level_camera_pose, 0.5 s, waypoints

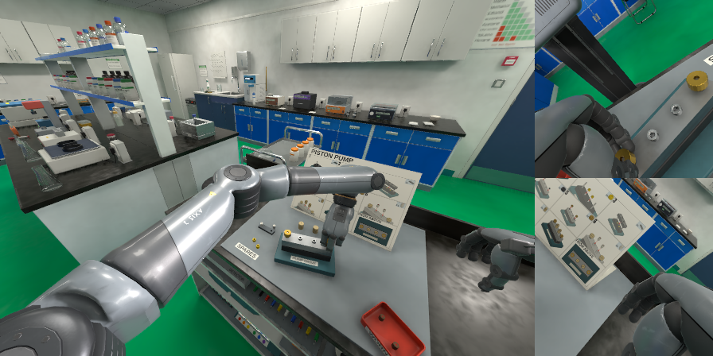R 444 360 223, 0 100 0, 40 0 92, 57, tips 17 10 124, 27 83 125, 6 84 125, -16 84 121. L 197 477 389, 6 99 10, 46 -12 88, 12, tips 16 -31 123, 24 -58 124, 6 -61 124, -14 -43 56. Base. Camera 584, 0 52 85, 100 0 0
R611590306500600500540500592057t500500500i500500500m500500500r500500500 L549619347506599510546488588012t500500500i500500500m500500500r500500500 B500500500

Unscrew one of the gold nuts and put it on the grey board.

Ri500501500 L550619346495599509444490582000t505474491i499514495m500513494r500499499
